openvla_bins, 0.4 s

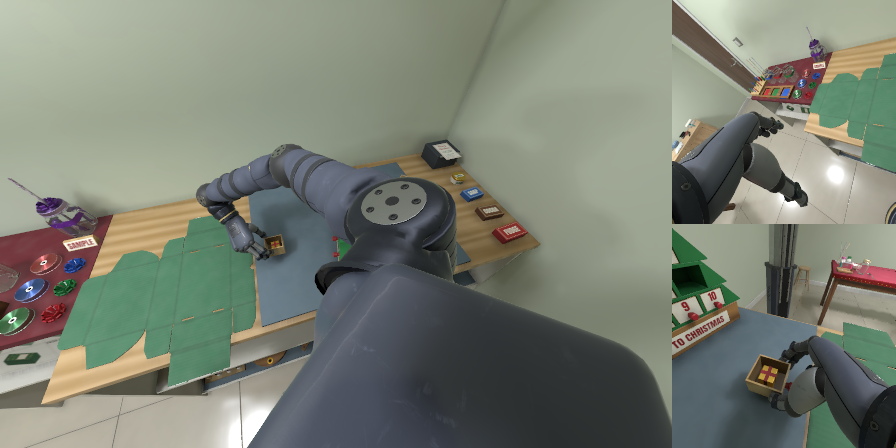R -225 70 732, 49 42 76, 29 75 -59, 44, tips 15 18 124, 24 77 125, 7 77 125, -10 40 61, -21 40 55. L -447 235 180, 0 61 79, 92 32 -24, 96, tips 15 12 123, 21 -106 124, 4 -106 125, -13 -107 122, -28 -104 102. Base. Head -66 52. Camera 684, 0 -61 -79

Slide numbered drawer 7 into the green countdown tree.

171 77 133 115 160 130 78 127 126 130 128 130 129 128 129 128 128 129 126 127 129 126 128 128 128 128 128 128 255 128 128 128 128 128 128 128 128 128 128 128 128 128 128 128 128 128 128 128 128
